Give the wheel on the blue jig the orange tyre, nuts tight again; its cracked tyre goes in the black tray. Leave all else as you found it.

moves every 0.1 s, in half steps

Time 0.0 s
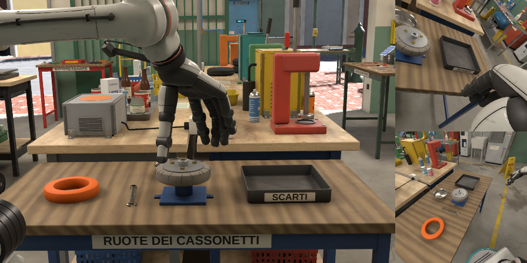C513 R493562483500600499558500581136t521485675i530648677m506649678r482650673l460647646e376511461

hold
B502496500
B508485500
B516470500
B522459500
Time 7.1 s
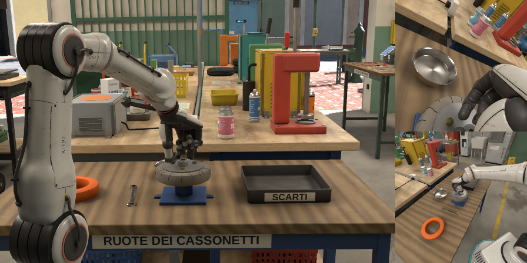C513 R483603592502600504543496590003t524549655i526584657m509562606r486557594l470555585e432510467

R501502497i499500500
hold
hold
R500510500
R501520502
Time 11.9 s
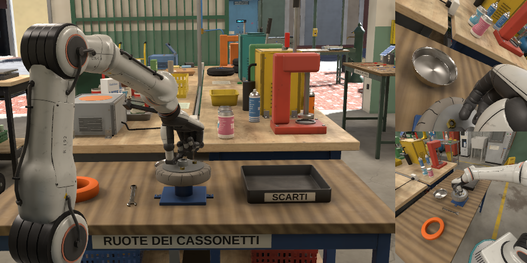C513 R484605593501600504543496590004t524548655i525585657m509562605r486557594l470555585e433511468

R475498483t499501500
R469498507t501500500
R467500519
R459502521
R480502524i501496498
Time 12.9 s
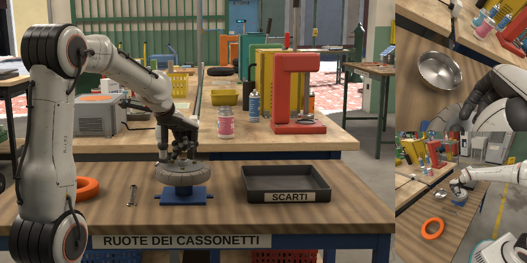C513 R481604596501600504543496590003t532548655i525585656m509562605r486557594l470555585e433511470

R525500465
R500502462t493502499
R476498484t499501499
R468498509t501500500
R464500518
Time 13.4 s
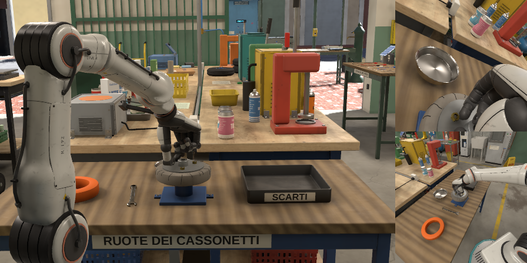C513 R482604592502600505543495590005t523549654i525587658m509562606r486557594l470555585e431510466

R460502518i500497499
R483502525i501496499
R507496531i501496499
R525496513i500499500
R530498488
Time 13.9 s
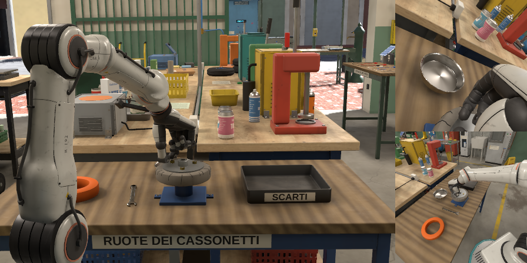C513 R479604598502600503543496590003t525548655i526584657m509562605r486557594l470555585e433511471

R534498479
R537498479t496502499
R520500471t496504499
R491502463
R476498480
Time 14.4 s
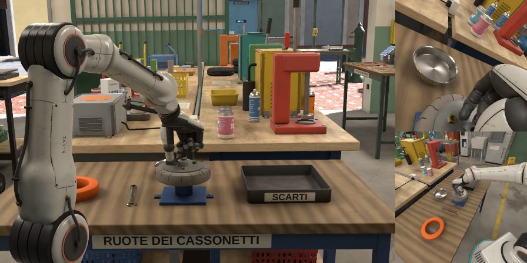C513 R483604591501600504543496590002t524549655i525585657m509562605r486557594l470555585e432510467

R469496507t501500500
R465498520t501499500
R459502521i501497498
R480502524i501496498
R507498531i501496498
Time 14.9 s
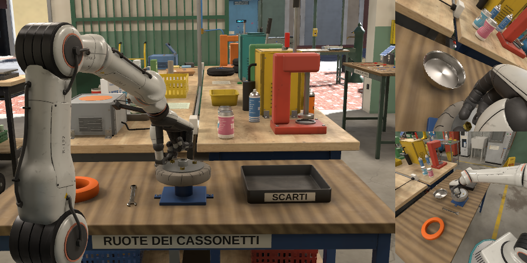C513 R476604595502600504543496590004t525549655i525586657m509562606r486557594l470555585e432510468

R525496513i500499500
R530498488
R534496479
R538496478t495500500
R525500480t492502499
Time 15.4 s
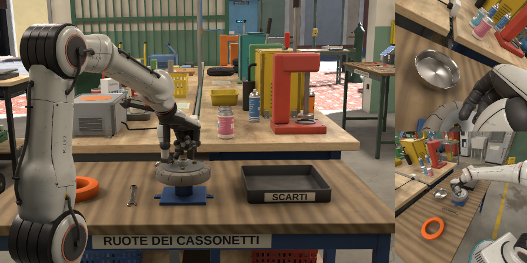C513 R483603595502600504543496590005t527547655i526584657m509562606r486557594l470555585e433511470

R497502480t495503499
R489500486t499501500
hold
hold
Rt501499500
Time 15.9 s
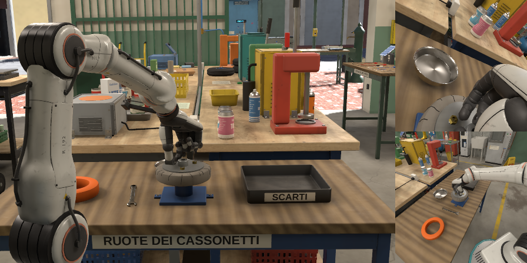C513 R483604593502600504543496590002t523549655i526584657m509562606r486557594l470555585e432510468

hold
hold
R499498487
R494498480
R486496492
R475496513
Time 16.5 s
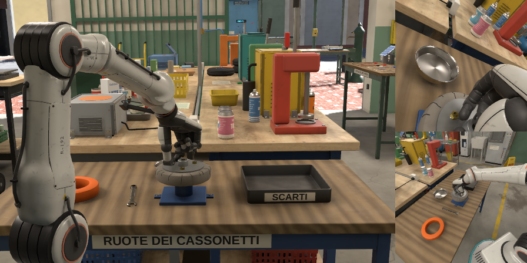C513 R482604590502600504543495590003t524548655i526584657m509562606r486557594l470555585e431510465

R465500520
R454502522i500499499
R478502526
R507498531i500497498
R526496515
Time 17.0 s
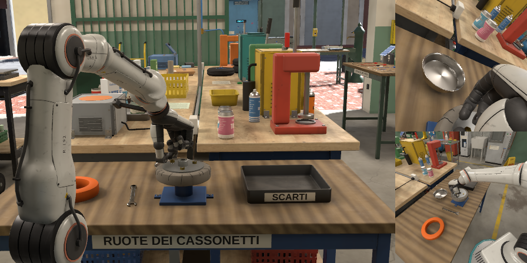C513 R477604598502600504543496590004t524548655i525585657m509562605r486557594l470555585e432511470

R530498488i500499500
R534498479
R538498478t495500500
R527500479
R497500480t497502500
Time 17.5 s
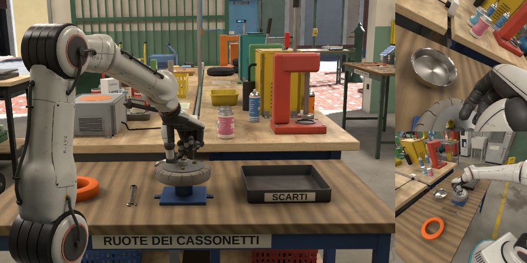C513 R484604594502600504543496590004t525548655i525585657m509562605r486557594l470555585e433511469

R489498486t499501500
hold
Rt501500500
hold
hold
hold
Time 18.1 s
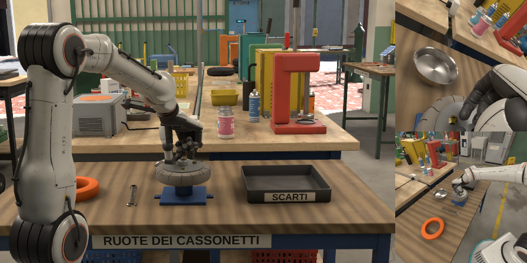C513 R483604593502600504543496590003t524549655i525585657m509562605r486557594l470555585e432510468

R490498504500514500500
R480498510500530500500
R477498512499536498500
R484498508499542498500
R493498504500548500500
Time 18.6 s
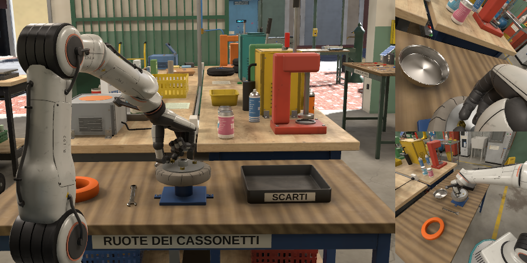C513 R479604595502600503568496573003t524549655i525585657m509562605r486557594l470555585e431511469

R499496503500552500500
R499496503499558498500
R498498501499564498500
R498498501499556498500
R498500501497544499500
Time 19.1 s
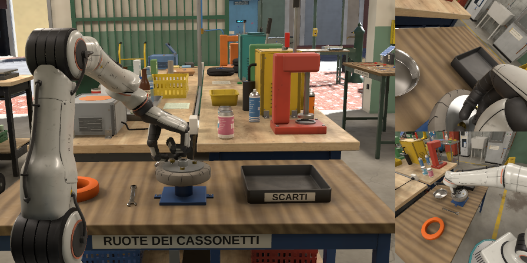C513 R479603596504600502596496529003t524549655i525585657m509562605r486557594l470555585e431513480

R500500500497526499500
R499500498
hold
Rm499500500
Rt500502500i501497500
Rt500505500i501495500
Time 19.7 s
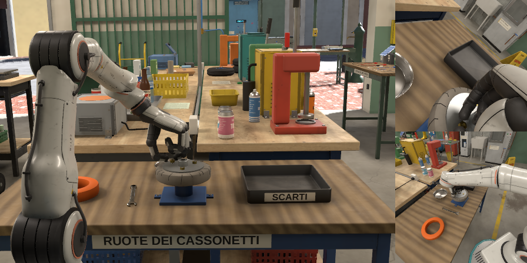C513 R479603596504600501597496522002t524549655i525584657m508562605r486557594l470555585e431514484

Ri501495500
Rt500504500i501495500
Rt500503500i500500499
Rt500500499i500497498
Rt501502498i500495497m501500497r500500497l500501497
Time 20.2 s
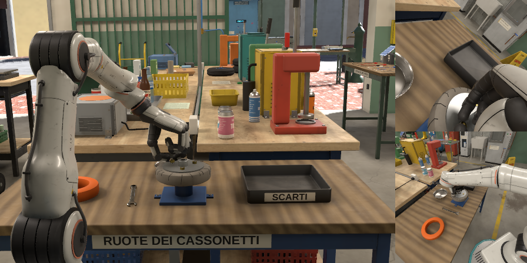C513 R479604596504600501597496522000t524554655i526582657m508562605r486557594l470555585e431514484

Rm501500495r500500496l501500496
Rr500500496l501500496
Rm500500495r500500496l501501496
R498496497500496500500m500500496r500500496l501501496
R500496496500474500500m500500496r500501496
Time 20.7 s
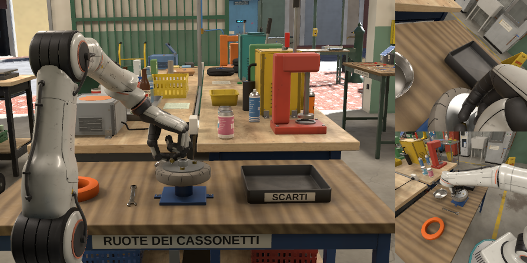C513 R479603596504600501597496526000t524553654i526582657m509562598r486557587l470557578e431514483

R500498496500448500500m500500496r500501496l500501497
R500498493503434501500m500500496r500501497l500501497
R500498493503432501500m500501496r499501497
R500496493503438501500m500501497r499502498l500501498
R503496493503448501500
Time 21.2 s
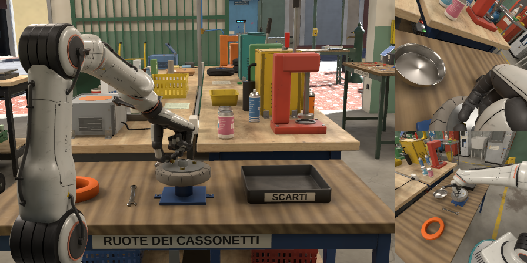C513 R479604595503600502567496574000t525553654i526581657m509563592r486559582l469558574e431511471

R503496493503454501500r500502499
R503498493503456501500
R502498496503460501500r500501499
R504498495501462502500
R504496495501462502500
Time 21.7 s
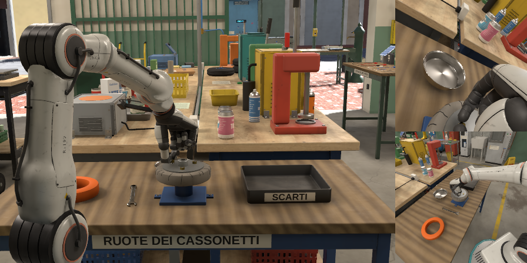C513 R479604595502600503537496593000t525553654i526581657m509563592r486560582l469558574e432511469

R504496495501462502500
R502498496501460502500
R502500496503460501500
R503498498504474502500
R501494497
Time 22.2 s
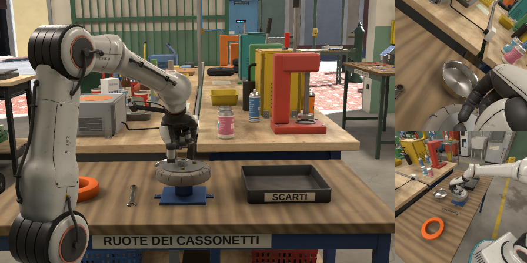C513 R480603595500600504504496600000t525553655i526581657m509563592r486560581l469558574e436511471

R501490497501498502500
R501488497
hold
Rt499504498
hold
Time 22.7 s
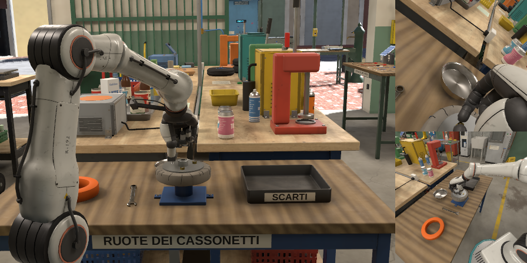C513 R480602594500600505504495600000t524552655i526581657m509563592r486560581l469558574e436511471

hold
R496476500
R486456509
R460458530
R432478550
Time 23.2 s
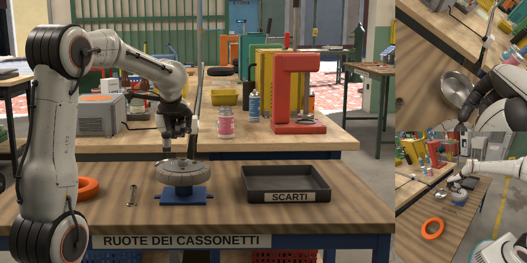C513 R474595599500600505504495600000t523553655i526581657m509563592r486560581l469558574e435511471

R412492567
R405496574500502500500
R401500576
R400498574
R399500575503502501500
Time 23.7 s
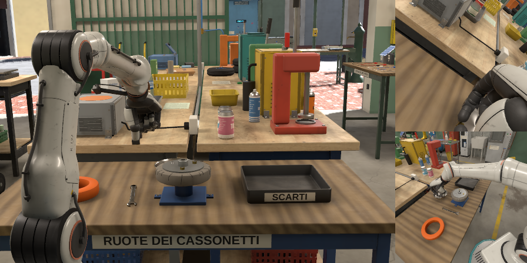C513 R448595620500600503505497600000t523553655i526581657m509563592r486560581l469558574e433514483

R404510572
R414538563
R435570550
R461590529
R486596509
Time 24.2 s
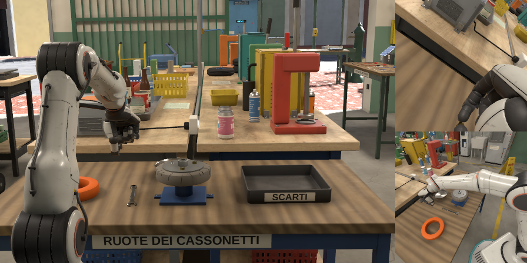C513 R431610634501600503506497600000t523553655i526581657m509563592r486560581l469558574e429520497

R501588497
R502580496
R502564496
R502550496
R502534496
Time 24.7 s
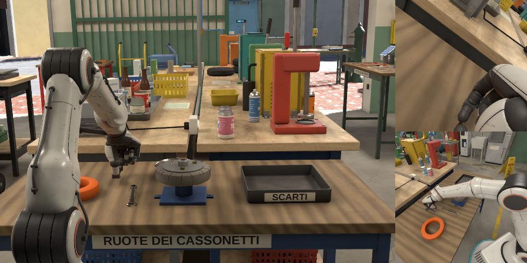C513 R431629634500600504506496600000t523553655i526581657m509563592r486560581l469558574e429523503

R502522496
R501510497
R501502497
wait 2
R501498497t500502499i500498499
R501496497t500500501i500499500
Rt500499500i500501500
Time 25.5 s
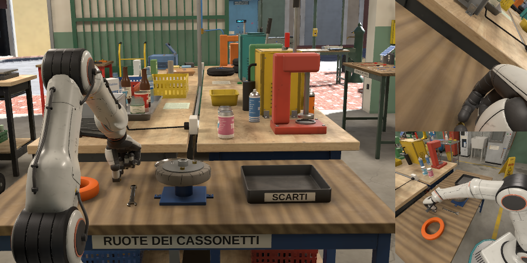C513 R431631634500600504506496600000t523552655i526581657m509563592r486560581l469558574e429524504

R501492497t500498500i500502500
R501476497t500497500i500503500
R501456497t501497500i500503500m500499506r500497504l500498505
R501430497m500500509r500496505l500499505
R501410497m500499510r500498509l500499504
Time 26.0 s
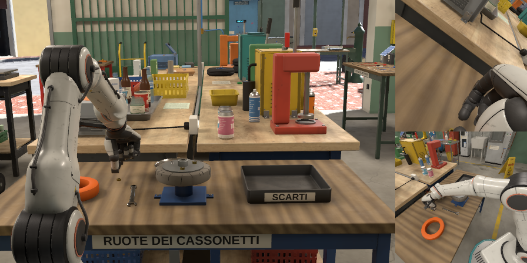C513 R431620633500600505506495600003t524549655i526584657m509562598r486557586l469557578e429522501

R503386498500502500500m500500507l501500502
R508382490498506501500m500499504r500501505l500500502
R531398466498524501500m500500503r500500503l500500502
R556424439499542498500r500500503l500500502
R573460421499554498500l501500502
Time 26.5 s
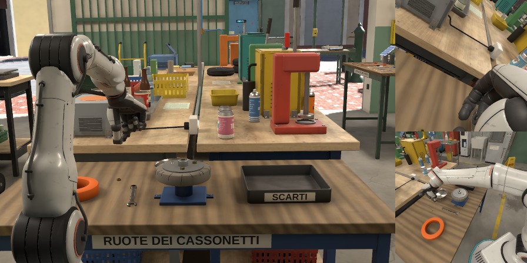C513 R439594625501600505528495596003t524549655i526585657m509561605r486557593l469557581e429516488

R583486415497560499500l501500502
R587498410497564499500
R586498411496564498500l500499502
R586498411496562498500
R589500409496564498500
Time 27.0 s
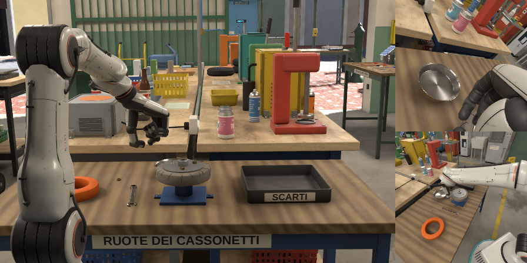C513 R462593601502600504577496564003t524549655i526585657m509562605r486557594l469556584e428511473

R589500409496564498500l501499501
R587500412496564498500
R580502417496560498500
R572508427495552496500
R555526444494540499500
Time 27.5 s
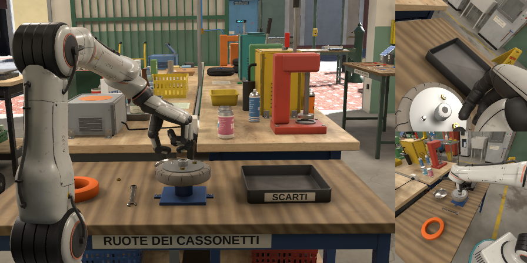C513 R482593581504600503598496519003t524549655i526585657m509562605r486557594l470555585e429510468

R533544465494524499500
R517546482496512498500
R505534492
R500518496
R499506498
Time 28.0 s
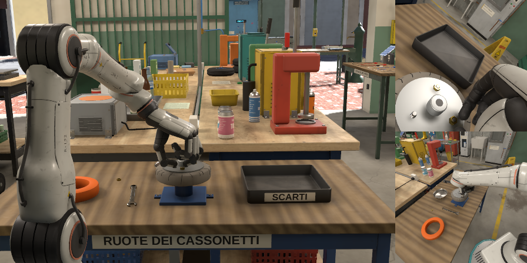C513 R487603576504600501600496508003t524549655i526585657m509562605r486557594l470555585e430511471

hold
hold
R505504492
R507510489
R500508488
R490504492
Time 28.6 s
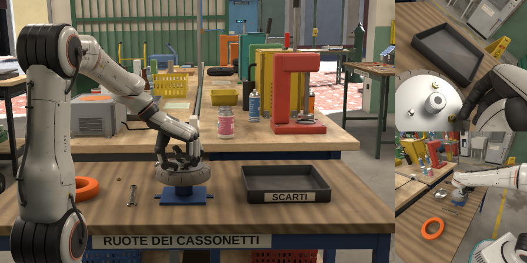C513 R487604575504600500600496508003t524549655i526585657m509562605r486557594l470555585e430511470

R490500511
R495498529
R497498537
R498500542i500497498
R516502525i500495498
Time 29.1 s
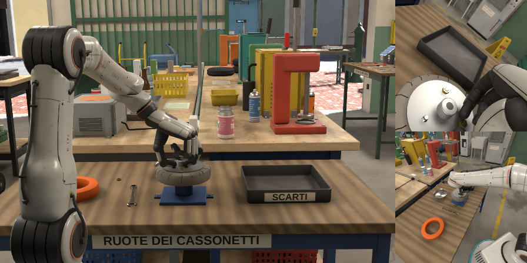C513 R486604581504600500600496508005t524549655i525588658m509562605r486557594l470555585e431512477

R535498506500500500500
R527496483i500498499
R505498466i500500499
R500498458i500501500
R501498452t494499500
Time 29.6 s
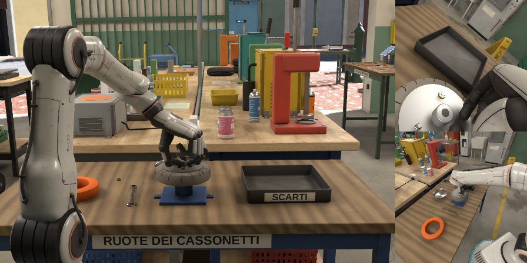C513 R490604580504600501600496508003t533548655i525584656m509562605r486557594l470555585e431512474

R486500459t492500500
R466500483t495502499
R472500513t499501499
R496500531
R503500538t501500500
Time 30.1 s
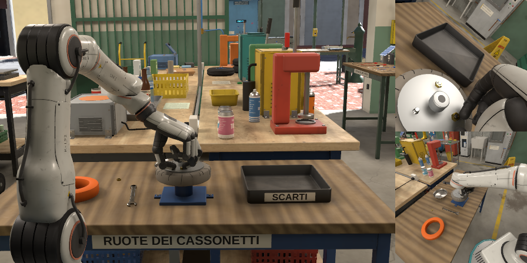C513 R486604577505600500600495507004t523549654i525588658m509562605r486557594l470555585e430511473

R499498540i500497499
R515500524i500496499
R533498508
R525496484i500499499
R505496466
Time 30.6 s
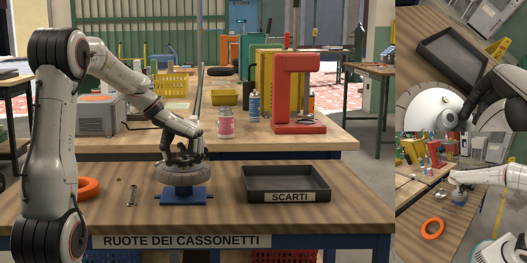C513 R490604582504600500600496508003t525549655i525584657m509562605r486557594l470555585e432512478

R498496456
R502500454
R487500468t496503499
R466500488
R474500511t500501500
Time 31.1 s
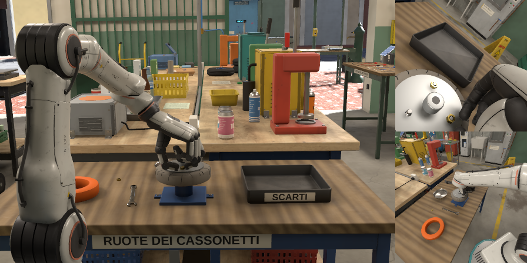C513 R487604574504600501600496508002t523549655i525584656m509562605r486557594l470555585e430511470

R494498532t501500500
R501498539
R499500548i500498500
R515502528
R533498508i500497499
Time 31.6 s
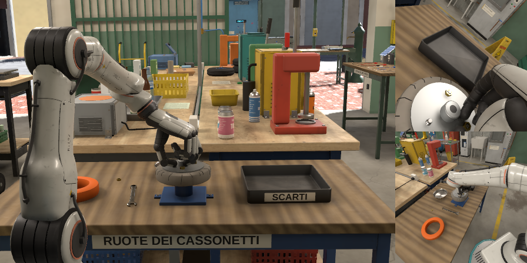C513 R487604583504600500600496508003t524549655i525585657m509562605r486557594l470555585e431512478

R527496483
R508496467
R500498458i500500501
R500500455t495500500i500501500
R486500462i500501500
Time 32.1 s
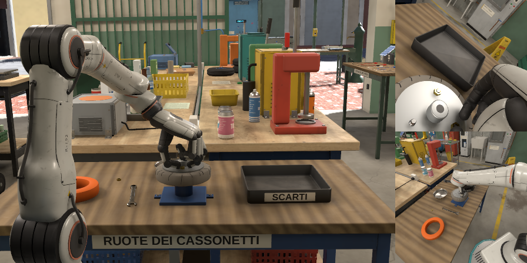C513 R490604576504600500600496508004t526548655i525585657m509562605r486557594l470555585e431511472

R467498485t497501499i500500499
R474500511t500500499
R494500532t501500500
R503500538t501500500
R500500545
